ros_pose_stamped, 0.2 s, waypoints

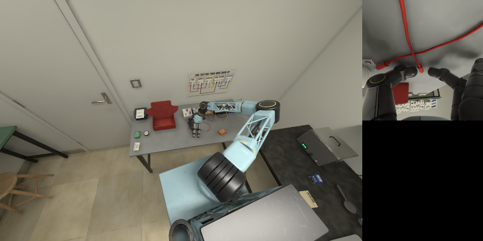R 602 -131 12, -10 51 -86, -99 -1 11, 23, tips 0 -24 158, 30 123 158, 0 22 161, -30 125 157. Camera 10 178 1025, 56 -20 -80, -34 -94 0
pose: {position: {x: 0.6020, y: -0.1305, z: 0.0124}, orientation: {x: -0.673, y: 0.689, z: 0.224, w: 0.149}}
gripper: {position: 0.0228}
thumb: {thumb_x: 0.0000, thumb_y: -0.0241, thumb_z: 0.1581}
index: {index_x: 0.0303, index_y: 0.1232, index_z: 0.1584}
middle: {middle_x: 0.0000, middle_y: 0.0220, middle_z: 0.1606}
ring: {ring_x: -0.0303, ring_y: 0.1247, ring_z: 0.1570}

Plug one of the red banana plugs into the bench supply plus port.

pose: {position: {x: 0.6017, y: -0.1304, z: 0.0123}, orientation: {x: -0.673, y: 0.689, z: 0.224, w: 0.149}}
gripper: {position: 0.0231}
thumb: {thumb_x: 0.0000, thumb_y: -0.0247, thumb_z: 0.1585}
index: {index_x: 0.0303, index_y: 0.1249, index_z: 0.1568}
middle: {middle_x: 0.0000, middle_y: 0.0230, middle_z: 0.1608}
ring: {ring_x: -0.0303, ring_y: 0.1239, ring_z: 0.1573}
